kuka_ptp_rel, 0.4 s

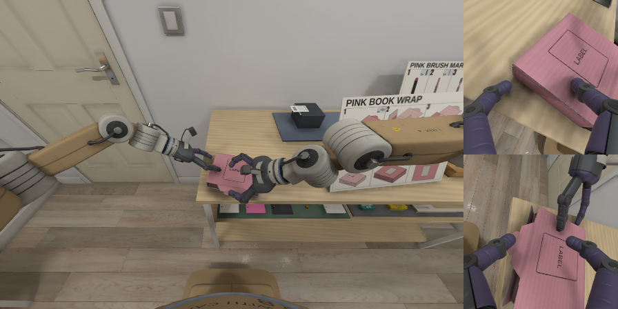R joints 95 32 -99 126 -36 -25 162, 382 0 84, 34 68 -65, 90 -2 44, 66, tips 0 -41 142, 0 41 143. L joints 71 33 -70 84 -53 9 166, 491 69 35, 16 -76 -64, -87 -41 27, 79, tips 0 48 145, 0 -48 147. Torso joints 399. Base. Head 0 46. Camera 112 0 469, 69 0 -72, 0 -100 0

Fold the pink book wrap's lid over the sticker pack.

R: PTP_REL {A1 -1.02, A2 -0.28, A3 -0.23, A4 -0.68, A5 0.64, A6 -0.44, A7 -1.16}
R: GRIP(65.7)
L: GRIP(76.3)
L: SET_thumb({thumb_x 0.0, thumb_y 1.1, thumb_z 0.6})
